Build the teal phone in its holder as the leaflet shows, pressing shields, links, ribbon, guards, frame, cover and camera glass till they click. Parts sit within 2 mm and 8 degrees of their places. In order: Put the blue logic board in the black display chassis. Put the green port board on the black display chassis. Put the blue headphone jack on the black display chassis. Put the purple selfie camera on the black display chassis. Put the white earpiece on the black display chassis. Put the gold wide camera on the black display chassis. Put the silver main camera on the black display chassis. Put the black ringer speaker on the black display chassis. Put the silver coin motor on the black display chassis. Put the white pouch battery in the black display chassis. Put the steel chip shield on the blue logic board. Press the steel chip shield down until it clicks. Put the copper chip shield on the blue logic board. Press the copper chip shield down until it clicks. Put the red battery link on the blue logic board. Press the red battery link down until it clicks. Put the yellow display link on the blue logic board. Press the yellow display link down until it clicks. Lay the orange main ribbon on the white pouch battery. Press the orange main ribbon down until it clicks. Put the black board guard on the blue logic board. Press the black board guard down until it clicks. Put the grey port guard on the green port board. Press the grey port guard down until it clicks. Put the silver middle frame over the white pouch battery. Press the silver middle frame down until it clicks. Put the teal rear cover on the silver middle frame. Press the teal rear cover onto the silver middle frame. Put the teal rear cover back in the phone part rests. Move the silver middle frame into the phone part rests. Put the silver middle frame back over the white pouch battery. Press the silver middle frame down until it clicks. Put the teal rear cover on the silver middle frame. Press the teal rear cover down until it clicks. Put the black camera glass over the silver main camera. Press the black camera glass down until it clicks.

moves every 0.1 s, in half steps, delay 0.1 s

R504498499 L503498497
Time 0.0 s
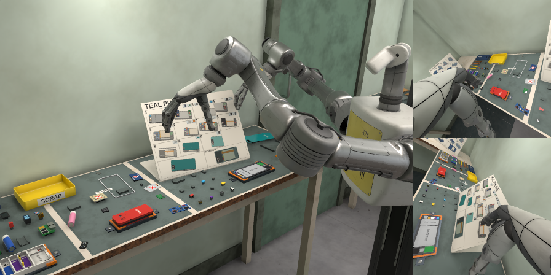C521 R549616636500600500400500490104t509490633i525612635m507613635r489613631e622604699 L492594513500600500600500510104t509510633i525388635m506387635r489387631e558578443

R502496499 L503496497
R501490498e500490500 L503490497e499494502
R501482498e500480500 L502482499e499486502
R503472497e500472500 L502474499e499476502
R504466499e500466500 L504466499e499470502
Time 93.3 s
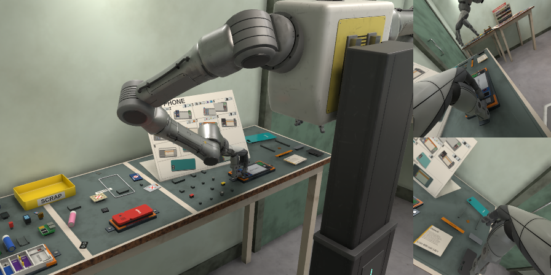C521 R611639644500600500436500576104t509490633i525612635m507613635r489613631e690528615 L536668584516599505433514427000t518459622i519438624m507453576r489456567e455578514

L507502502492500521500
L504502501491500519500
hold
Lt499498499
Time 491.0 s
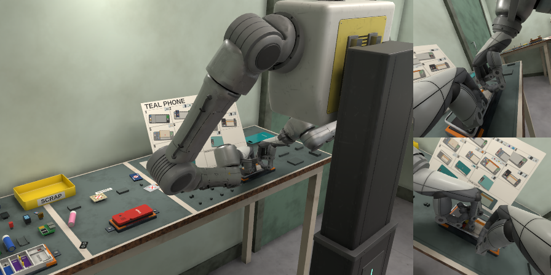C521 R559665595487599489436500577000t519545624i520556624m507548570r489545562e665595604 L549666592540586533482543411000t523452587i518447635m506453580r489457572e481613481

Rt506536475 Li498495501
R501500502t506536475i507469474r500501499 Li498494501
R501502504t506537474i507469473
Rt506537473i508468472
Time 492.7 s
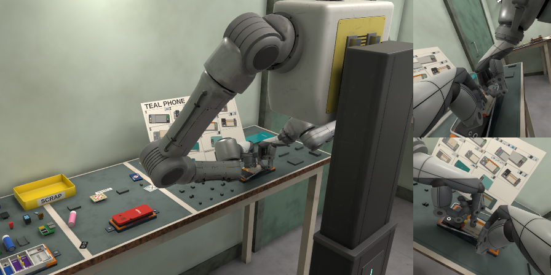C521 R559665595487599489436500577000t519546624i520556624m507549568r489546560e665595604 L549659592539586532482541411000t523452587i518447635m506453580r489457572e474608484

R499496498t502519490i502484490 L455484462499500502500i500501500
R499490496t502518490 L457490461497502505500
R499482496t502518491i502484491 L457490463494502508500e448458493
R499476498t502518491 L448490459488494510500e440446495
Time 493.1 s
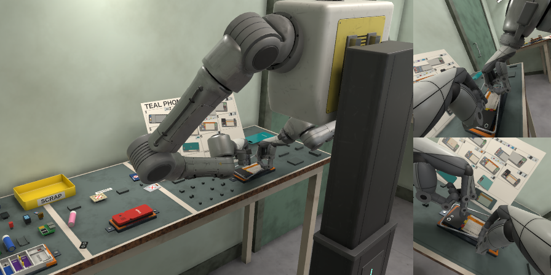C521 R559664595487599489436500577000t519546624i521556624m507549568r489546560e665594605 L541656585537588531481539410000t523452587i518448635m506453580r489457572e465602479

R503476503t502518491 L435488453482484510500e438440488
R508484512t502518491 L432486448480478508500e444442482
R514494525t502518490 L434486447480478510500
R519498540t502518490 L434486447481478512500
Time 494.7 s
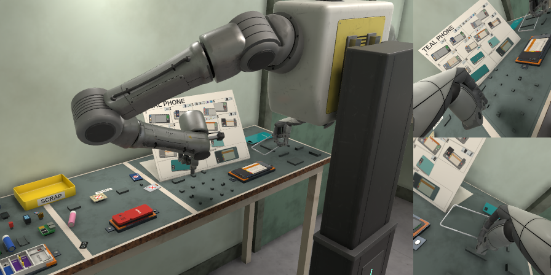C521 R584661648487598489436500577000t519545624i520556624m507549568r489546560e678561619 L491648550501600501525500403000t523452587i519448635m506453580r489457572e441570461

R539500578t502518491
R527498554t502518491
R516498531t502518491 L499500498
Rt502518491
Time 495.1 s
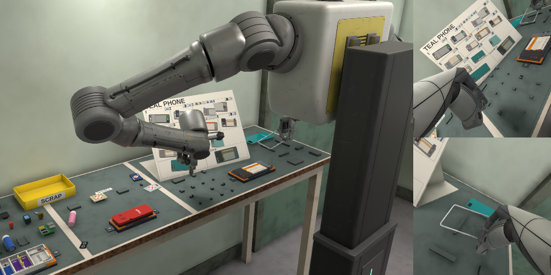C521 R591662663487598489436500577000t519545624i520556624m507549568r489546560e678559621 L491648549500600500526500403000t523452587i519448635m506453580r489457572e441570461

R502498499t502518491
Rt502518491
Rt502518491
Rt502518491
Rt502518491
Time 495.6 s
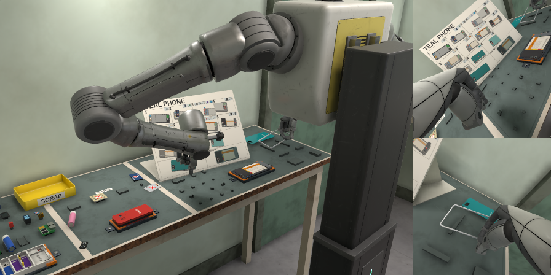C521 R592662664487598489436500577000t519545624i520556624m507549568r489546560e678559621 L490648550500600500526500403000t523452587i519448635m506453580r489457572e441570461

R499496496t502518491
Rt502518491
R501496496t502518491
R501498496t502518491
Rt502518491
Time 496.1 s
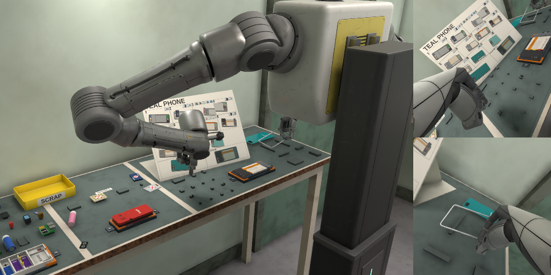C521 R592661663487599489436500577000t519545624i520556624m507549568r489546560e678559621 L490648550500600500526500403000t523452587i519448635m506453580r489457572e441570461

Rt502518491
R499502498493504498500t502518491
R499506498483508493500t502518491
R500506500478512490500t502518491
R498506501478514488500t502518491
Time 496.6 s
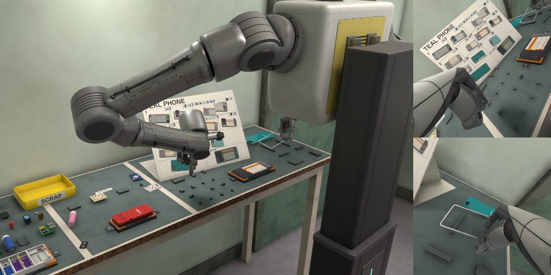C521 R592663663489598482439508579000t519545624i520556624m507549568r489546560e673554626 L491648549500600500526500403000t523452587i519448635m506453580r489457572e441570461

R502506499479512487500t502518491
R502506499482510489500t502518491
R502510499489506493500t502518491
R499516498t502518491
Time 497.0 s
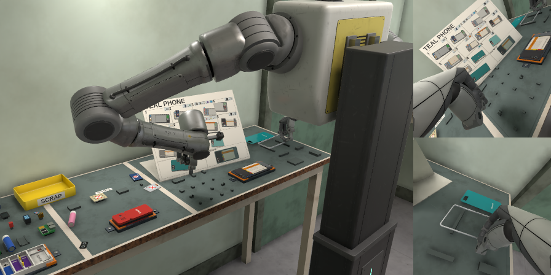C521 R592664663494595469447523581000t519545624i520556624m507549568r489546560e666549632 L490648550500600500526500403000t523452587i519448635m506453580r489457572e441570461

R501518496t502518491
R501516498500500500500t502518491
R501512498t502518491
R499508498t502515492i502487492m500500502r500500501
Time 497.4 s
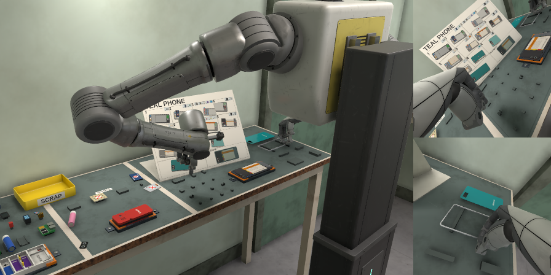C521 R592668663494595468447524581000t519545624i520556624m507549568r489546560e665552632 L490648549500600500526500403000t523452587i519448635m506453580r489457572e441570461

R499502496t501507496i501494497m500499506r500498505
Rt500500499i499501500m500498508r500497507
Rt500498499i499504500m500498505r500497507
Rt499495499i498507500m499500506r500499506
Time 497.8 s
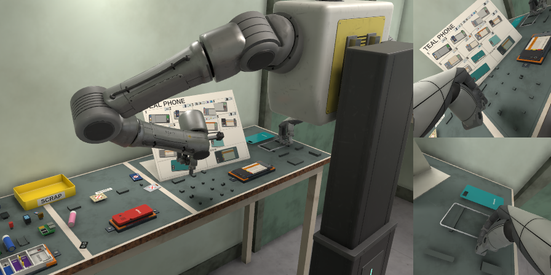C521 R592669663494595468447524581000t518544623i520557624m507547574r489544566e665553632 L490648549500600500526500403000t523452587i519448635m506453580r489457572e441570461

Rt499492499i499509500m499500505
Rt499492500m500500502
Rt499495500m500500502
Rr500500501
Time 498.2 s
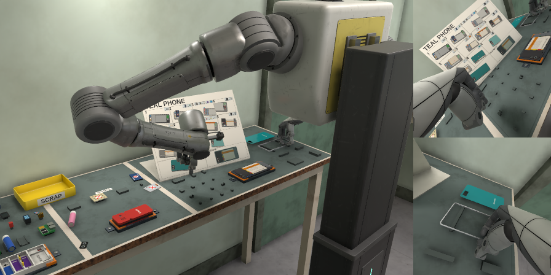C521 R592669663494595468447524581004t517536623i519566624m507547579r489543571e665553632 L490648550500600500526500403000t523452587i519448635m506453580r489457572e441570461

hold
hold
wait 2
R499492498
R499484498
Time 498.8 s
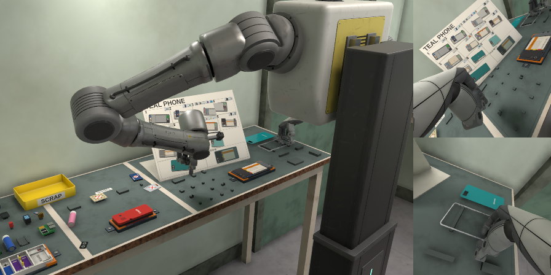C521 R592669663494595468447524581005t517535623i519567624m507547580r489543571e665553632 L490648550500600500526500403000t523452587i519448635m506453580r489457572e441570461

R501474498
R501466496
R501466496508496500500
R498468494516492499500
